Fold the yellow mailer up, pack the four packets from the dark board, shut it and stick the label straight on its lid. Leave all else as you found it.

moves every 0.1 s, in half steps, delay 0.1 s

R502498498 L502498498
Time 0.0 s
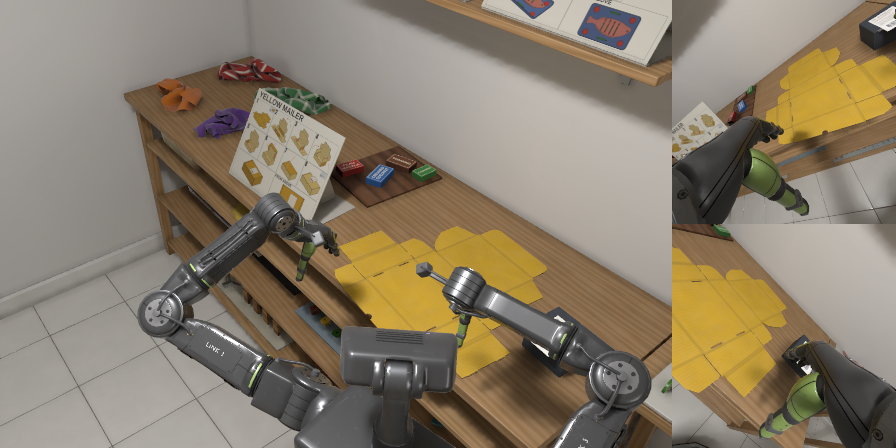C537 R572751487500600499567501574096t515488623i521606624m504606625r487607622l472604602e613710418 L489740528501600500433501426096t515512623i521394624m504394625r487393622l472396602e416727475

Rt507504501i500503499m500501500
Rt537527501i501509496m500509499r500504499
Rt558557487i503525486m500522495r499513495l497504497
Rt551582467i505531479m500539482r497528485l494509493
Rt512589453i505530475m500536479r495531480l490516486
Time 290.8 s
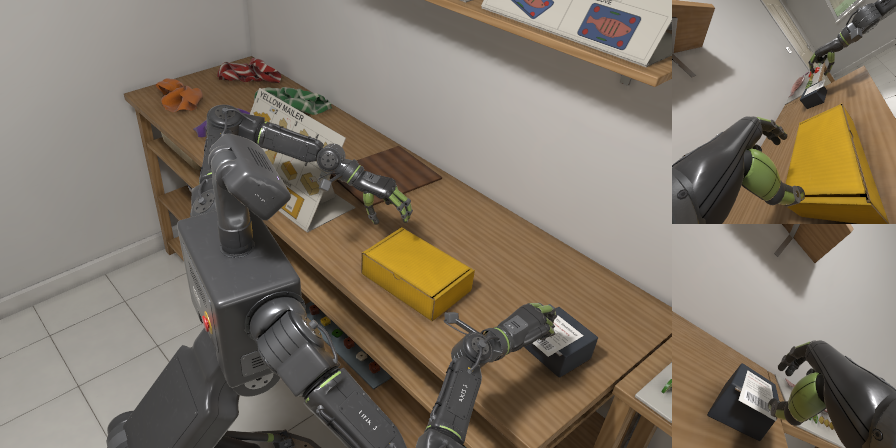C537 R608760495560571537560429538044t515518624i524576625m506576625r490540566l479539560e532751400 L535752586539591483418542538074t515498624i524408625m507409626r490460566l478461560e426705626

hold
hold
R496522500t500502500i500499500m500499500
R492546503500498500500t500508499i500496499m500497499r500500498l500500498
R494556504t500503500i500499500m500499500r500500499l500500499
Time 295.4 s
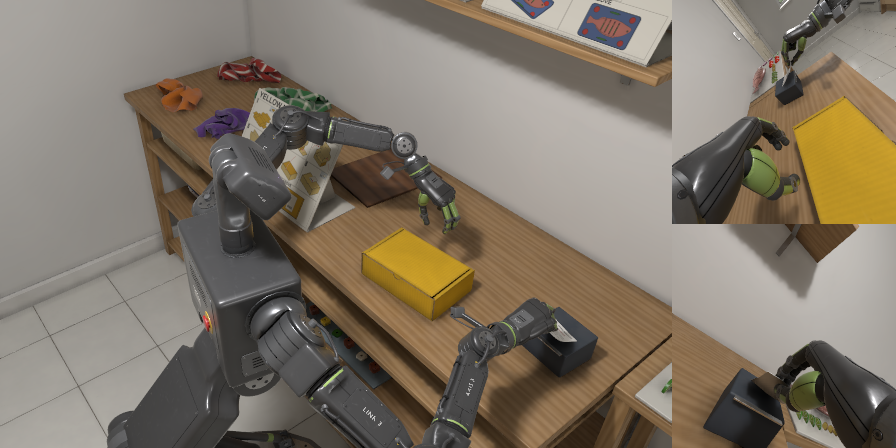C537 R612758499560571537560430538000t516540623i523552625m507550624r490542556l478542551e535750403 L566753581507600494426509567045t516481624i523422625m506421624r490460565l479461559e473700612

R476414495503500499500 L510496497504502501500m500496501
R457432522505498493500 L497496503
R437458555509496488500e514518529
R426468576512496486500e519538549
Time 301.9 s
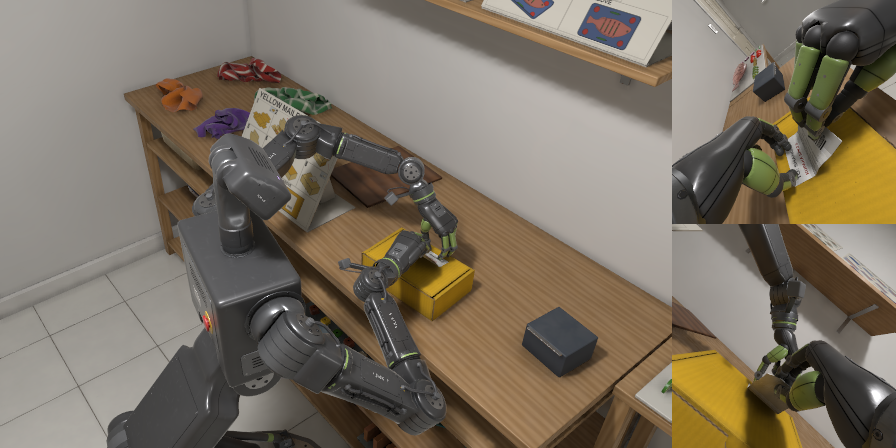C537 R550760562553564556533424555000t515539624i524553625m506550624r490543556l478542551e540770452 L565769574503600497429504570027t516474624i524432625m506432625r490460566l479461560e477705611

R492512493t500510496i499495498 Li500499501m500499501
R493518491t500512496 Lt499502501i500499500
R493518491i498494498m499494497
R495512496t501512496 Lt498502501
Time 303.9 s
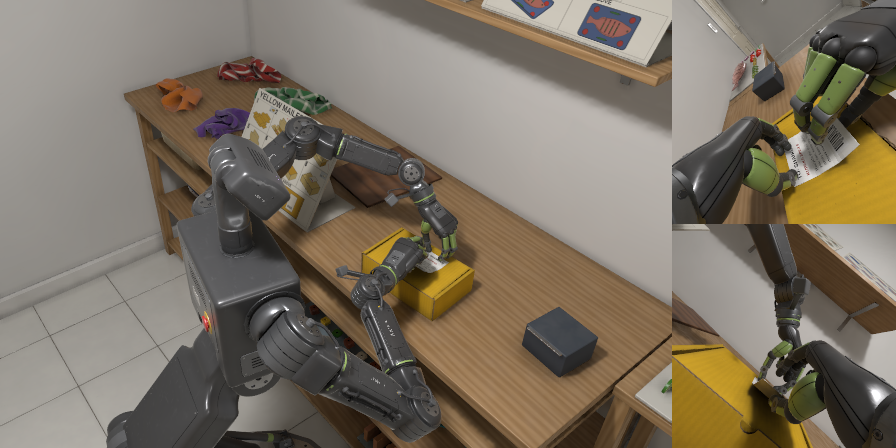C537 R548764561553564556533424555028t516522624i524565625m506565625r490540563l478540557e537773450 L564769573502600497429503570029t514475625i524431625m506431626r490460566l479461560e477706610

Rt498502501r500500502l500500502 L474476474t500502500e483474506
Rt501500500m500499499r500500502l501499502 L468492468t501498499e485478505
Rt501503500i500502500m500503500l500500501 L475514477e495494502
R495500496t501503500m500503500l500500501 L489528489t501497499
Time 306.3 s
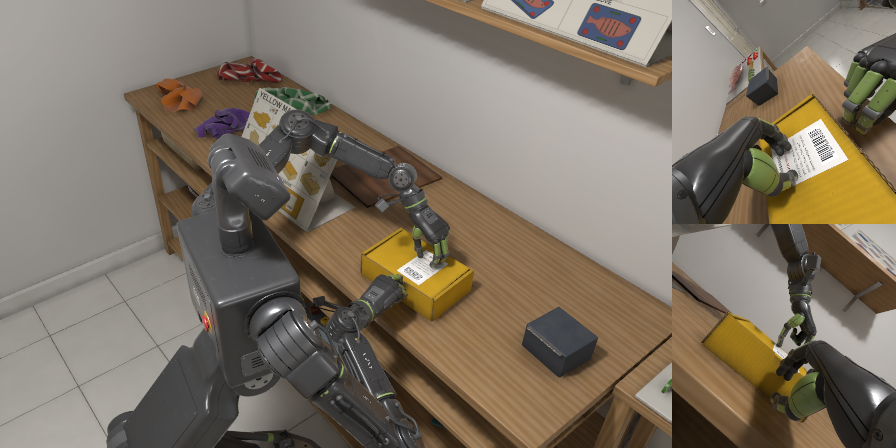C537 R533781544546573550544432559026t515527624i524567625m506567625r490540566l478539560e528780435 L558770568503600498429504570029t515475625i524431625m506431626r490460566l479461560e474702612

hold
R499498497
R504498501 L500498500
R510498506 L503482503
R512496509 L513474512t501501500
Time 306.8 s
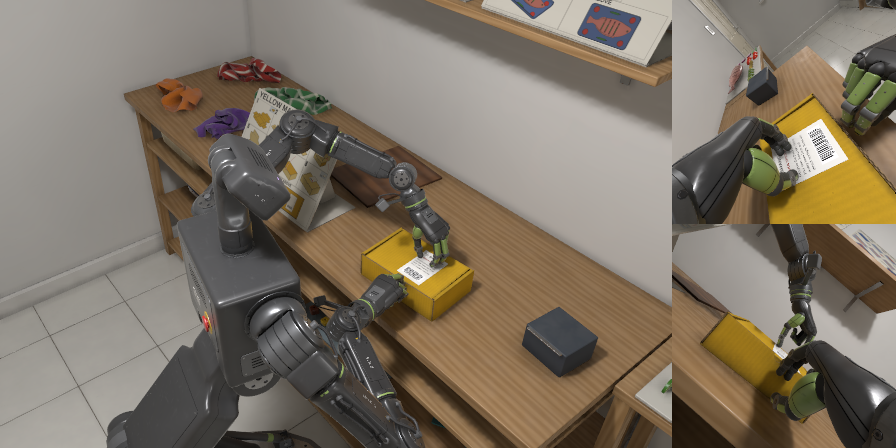C537 R534781545546573550544432559026t515527624i524567625m506567625r490540566l478539560e529780436 L559769568502600498429503570029t516476625i524431625m506431626r490460566l479461560e474702612

L523482522t499500499
L522506520
L513524512
L505524504
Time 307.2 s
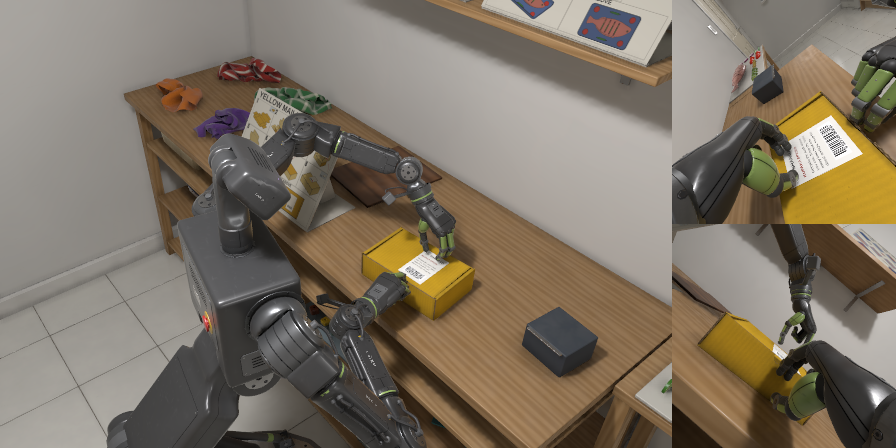C537 R536781546546573550544432559025t515527624i524567625m506567625r490540566l478539560e529779436 L563768572502600497429504571029t516476624i524431625m506431626r490460566l479461560e476704611

hold
L491506494t498499500
L483506484
L475504477e490486504
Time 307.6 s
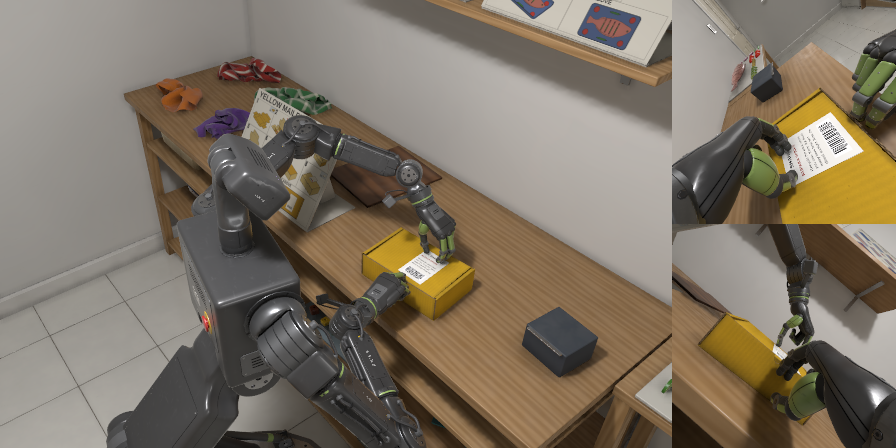C537 R535781546546573550544432559026t515527624i524567625m506567625r490540566l478539560e529779436 L563769572503600498429504570029t513475624i524431625m506431626r490460566l479461560e476706611

L470504473t502500501e488480504
L470504473t503500501
L470504473t504501501
L470502473t504501501
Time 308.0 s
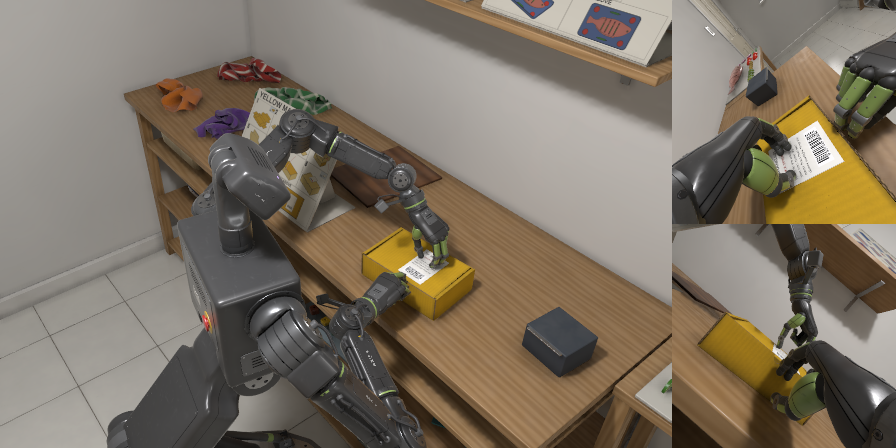C537 R535781546546573550544432559026t515527624i524567625m506567625r490540566l478539560e529779436 L557770566503600498429504570028t513474624i524431625m506431626r490460566l479461560e474702612

L470502473
L472502474t503502501
L472502474
L470502473t503501500
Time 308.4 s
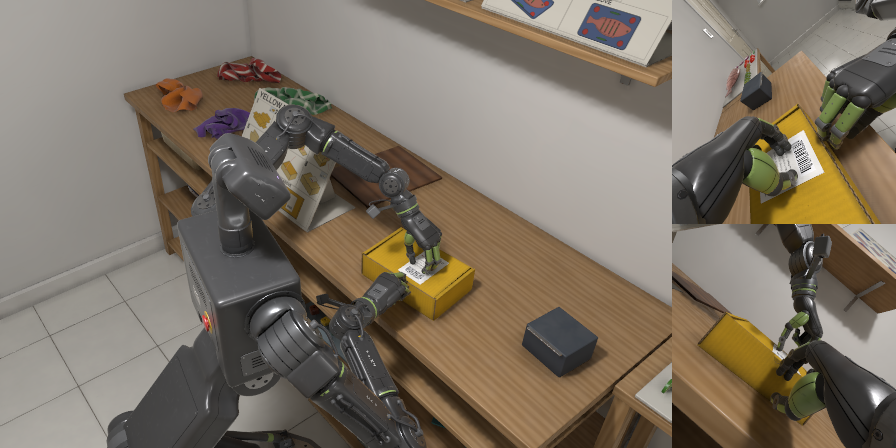C537 R535781546546573550544432559026t515527624i524567625m506567625r490540566l478539560e529779436 L551770561503600498429504570029t515475625i524431625m506431626r490460566l479461560e472698612

L470502473t502501500e493476495
L476500480
L487500488
L495488496
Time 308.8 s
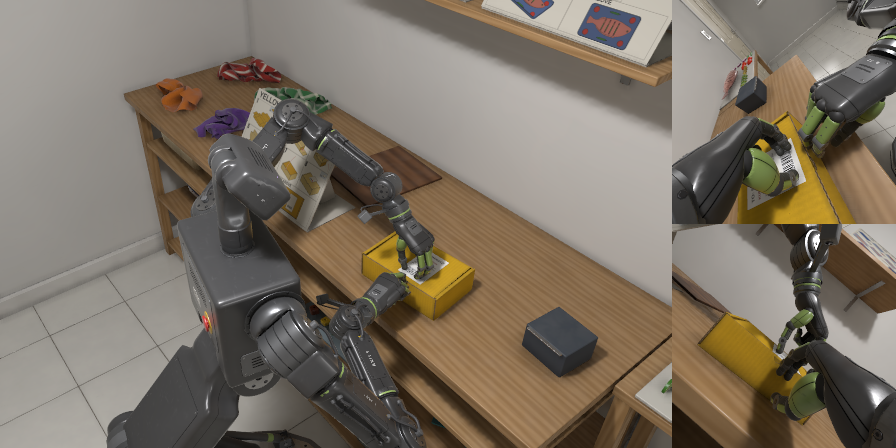C537 R535781545546573550544432559026t515527624i524567625m506567625r490540566l478539560e529779436 L547770557502600498429503571029t516476625i524431625m506431626r490460566l479461560e471694611

L498466499
R490492492 L502442501t499503500i500497501m500497500
R475482477 L505430504i500497500
R472480474t500497500i500503500m500503500 L494440515499494497500t498505500i500495500m500495500
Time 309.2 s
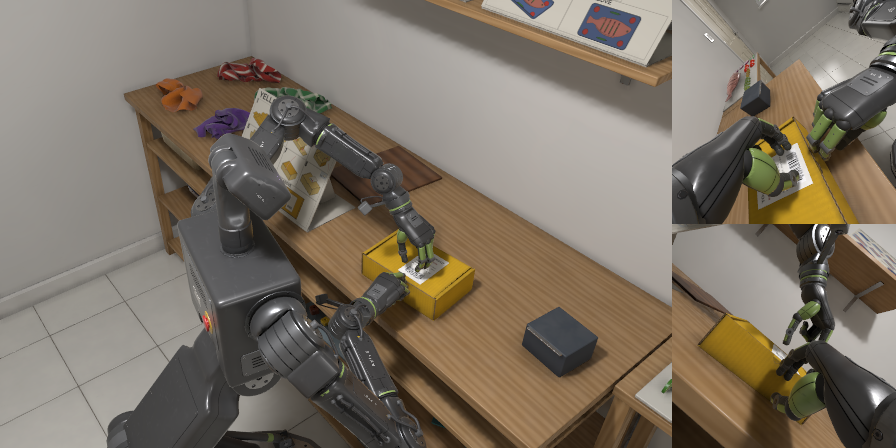C537 R533779543546573550544432559026t515527624i524567625m506567625r490540566l478539560e529780435 L547760557503600497429504570034t516478625i524429626m506429626r490460566l479461560e468691612

L473466535498482495500
R505480504497500503500t500495500i500506500m500505500 L454486555496472494500t499505500i500495500m500495500e423490530
R526454517491502507500t500496500e540472540 L443492568496466494500e406512540
R542428523486500514500t500494500i500506500m500505500e561450557 L439490571495464491500t500505500i500495500m500494500e395536546
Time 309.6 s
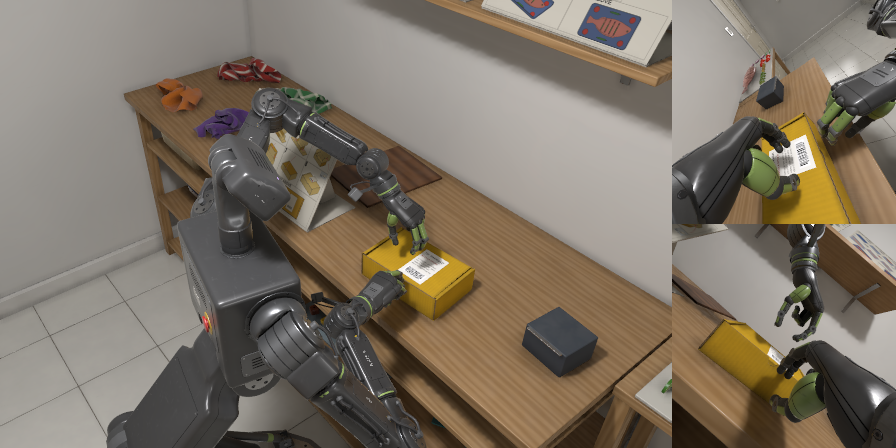C537 R534774543545576548546435560035t515522624i524572625m506572625r490540566l478539560e532777439 L539755568508600496417509556044t515483625i524424625m507424626r490460566l479461560e452690618

R555412524483500517500m500504500e567432564 L439490571495464491500i500496500e390552542
R562408518477500521500t500494500i500505500m500506500 L442490565495466491500e396552529
R567412505472498526500m500504500 L448492559497468492500e407544517
R560436479469498529500t500495500i500505500m500505500 L463494539498478495500e437532507
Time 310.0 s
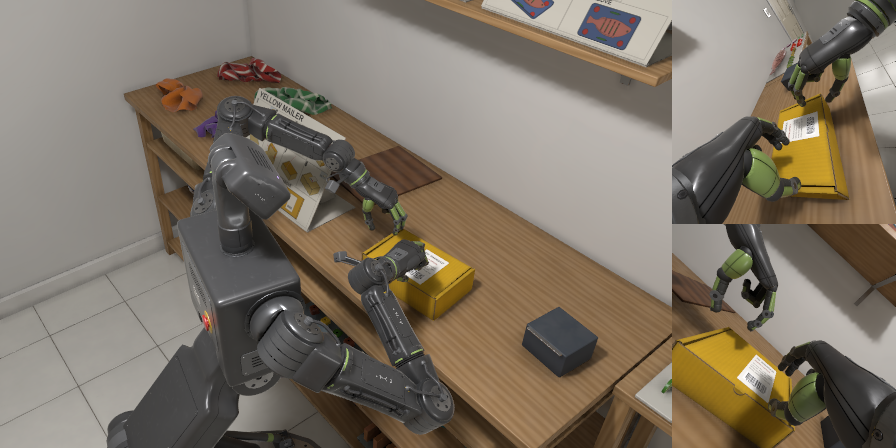C537 R546758547535587536553450569045t515517624i524577625m506577625r490540566l478539560e543766449 L529754581515599494408516535051t515486625i524420625m507420626r490460566l479461560e434698624

R549472447468496530500t500496500 L483496515500490500500e473518504
R536500431474496528500
R524512430480496522500
R509510450490496515500
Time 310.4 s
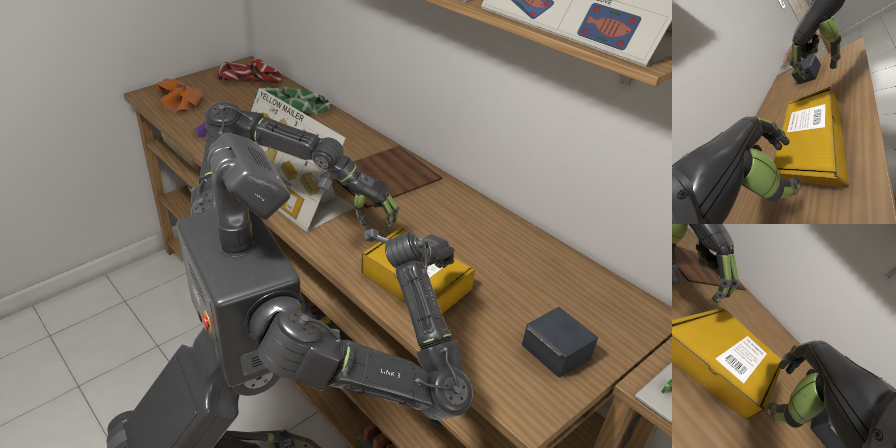C537 R555754536515597517559477578054t515512624i524581625m506581625r490540566l478539560e550753446 L526753585517598495406517528051t515486625i524420625m507420626r490460566l479461560e426703625

R500504478
hold
hold
hold
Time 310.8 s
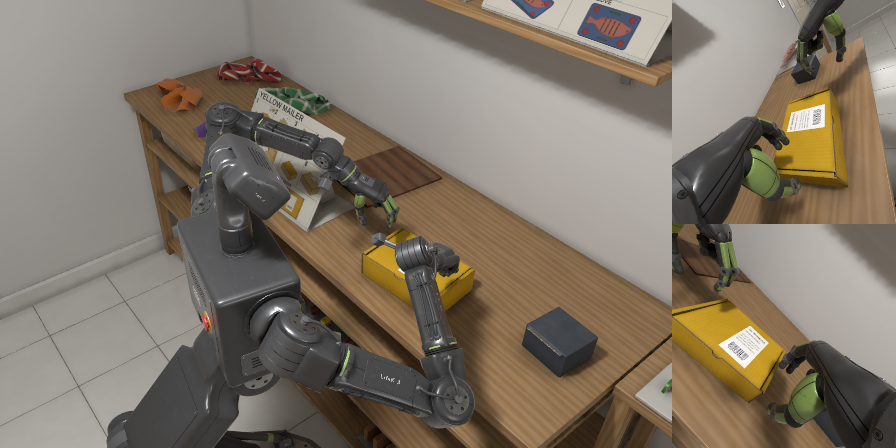C537 R555755532510598514559483579054t515512624i524581625m506581625r490540566l478539560e550752441 L526753585516599495406517528051t515486625i524420625m507420626r490460566l479461560e426703625

R500498496
hold
L500498496
hold
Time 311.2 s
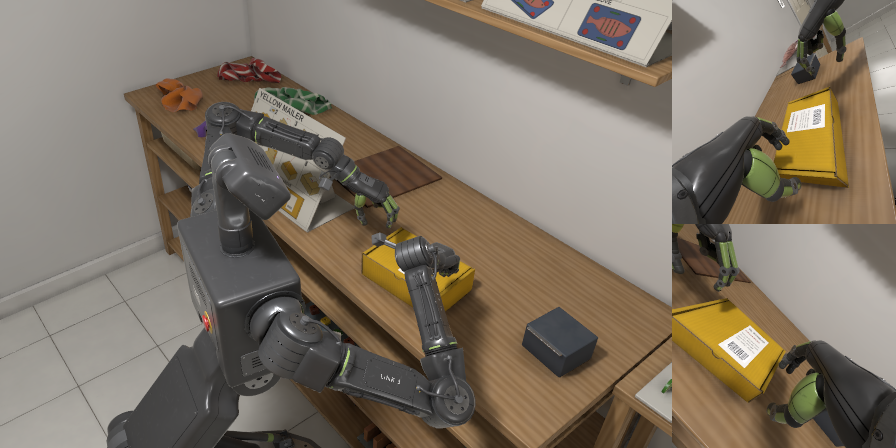C537 R556755531510598514559483579054t515512624i524581625m506581625r490540566l478539560e550752441 L526753585516599495406517528051t515486625i524420625m507420626r490460566l479461560e426703625

hold
hold
R503482488t500494500i500506500m500506500 L488480502t500506500i500494500m500495500
R504464478t500495500 L479462504t500505500i500495500
R505456472t500492500i500508500m500508500 L474456505t500508500i500493500m500493500
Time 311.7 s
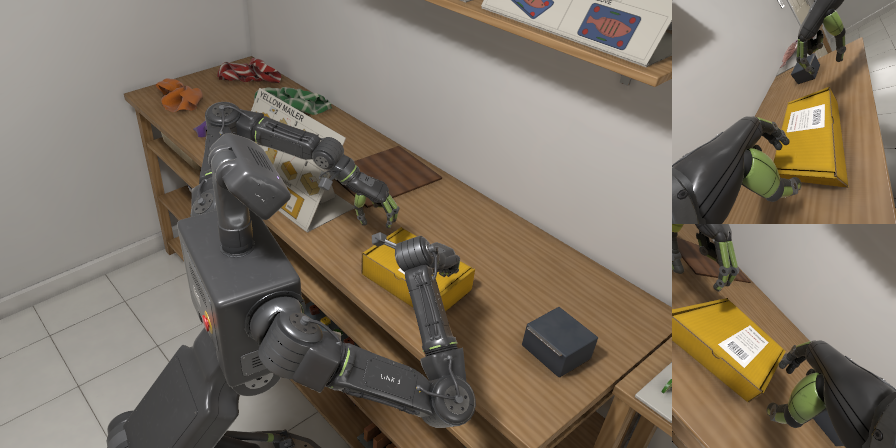C537 R556754531510598514559483579056t515511624i524582625m506582625r490540566l478539560e550751441 L525752585516599495406517528053t515487625i524419625m507419626r490460566l479461560e425703625

R505456472t500496500i500504500m500504500 L474456505
R507458473t500494500i500505500m500506500 L475458507t500507500i500494500m500494500
R509458473m500504500 L475458507
R509458473 L475458507
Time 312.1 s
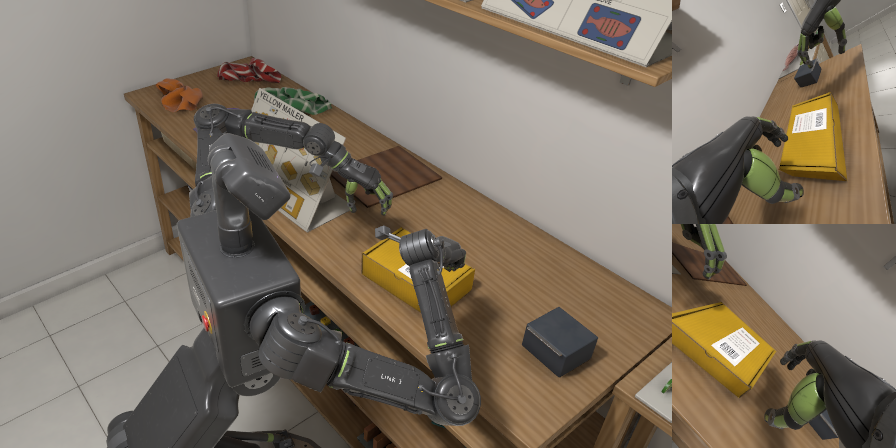C537 R557745525510598514559482579071t515504624i524590625m506590625r490540566l478539560e552746438 L520743587517598495406517528068t515495625i524412625m507412626r490460566l479461560e419704625

R505460476i500501500 L476460506
R502476484 L486474503
L494490498
hold
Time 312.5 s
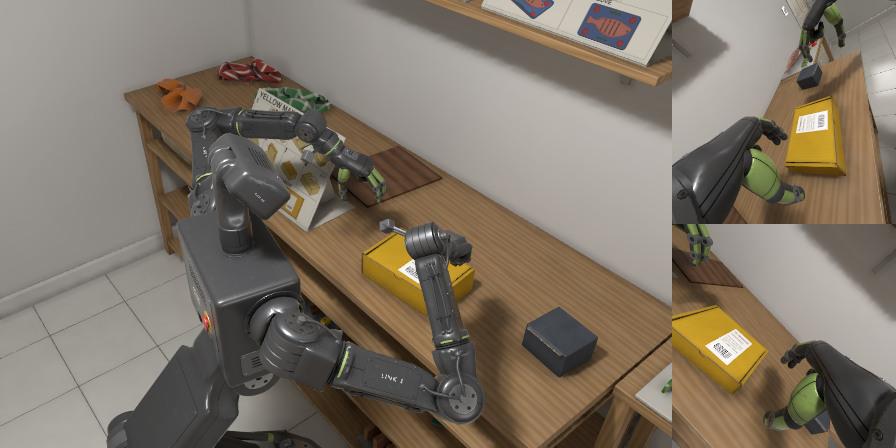C537 R559738521510598514559482579076t515501624i524592625m506593625r490540566l478539560e553742436 L515736589517598495406517528074t515498625i524409625m507409626r490460566l479461560e415705624

hold
hold
hold
R497498497
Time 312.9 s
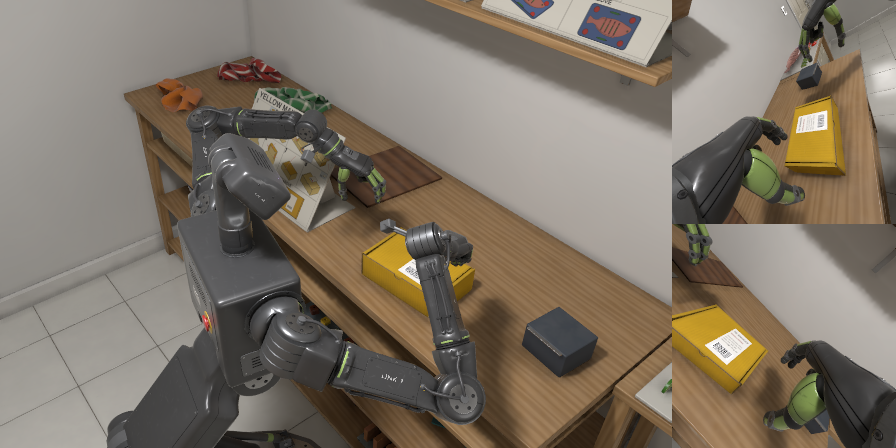C537 R559738521510598514559483579076t515501624i524592625m506593625r490540566l478539560e553742437 L515736588516599495406517528074t515498625i524409625m507409626r490460566l479461560e415705624

hold
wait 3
R497498497
hold
hold
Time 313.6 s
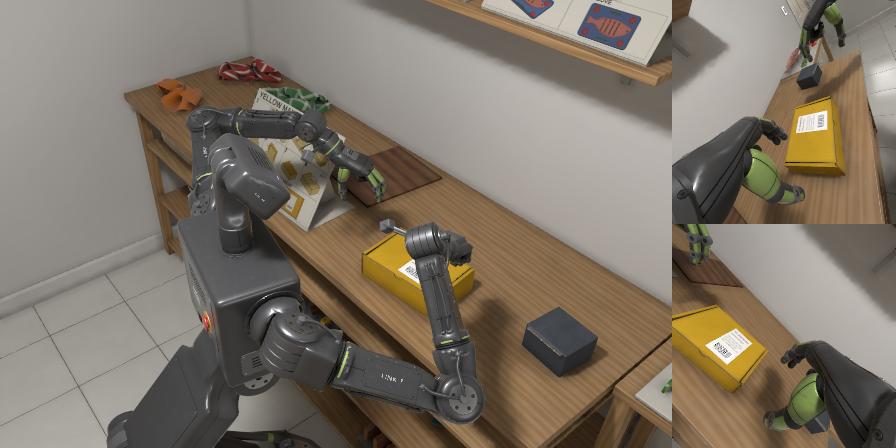C537 R559738520510598514559483579076t515501624i524592625m506593625r490540566l478539560e553742436 L515736588516599495406517528074t515498625i524409625m507409626r490460566l479461560e415705624

hold
hold
hold
hold
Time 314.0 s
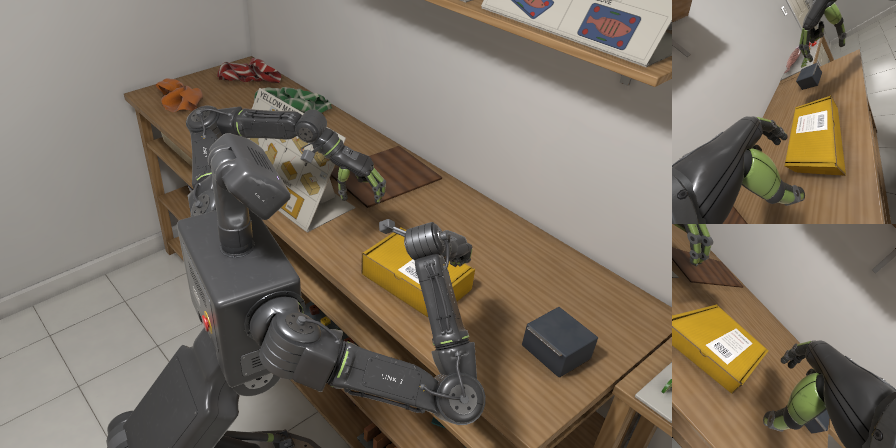C537 R559738520510598514559483579076t515501624i524592625m506593625r490540566l478539560e553742436 L515736588516599495406517528074t515498625i524409625m507409626r490460566l479461560e415705624

hold
hold
hold
hold
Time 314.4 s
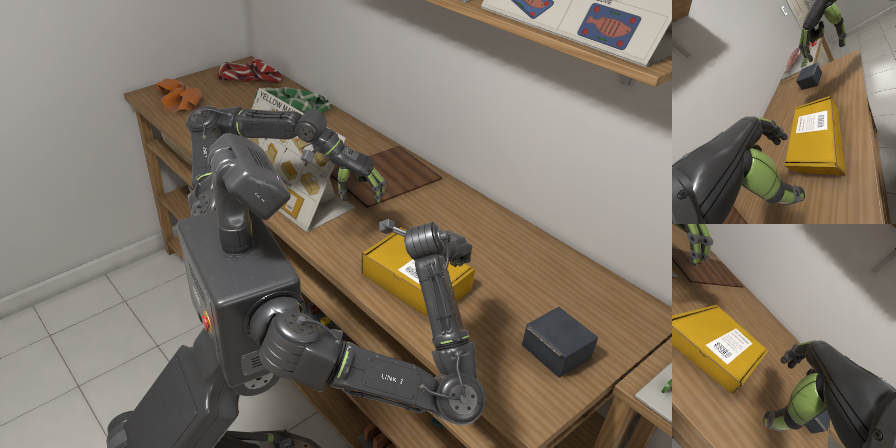C537 R559738520510598514559483579076t515501624i524592625m506593625r490540566l478539560e553742436 L515736588516599495406517528074t515498625i524409625m507409626r490460566l479461560e415705624

done
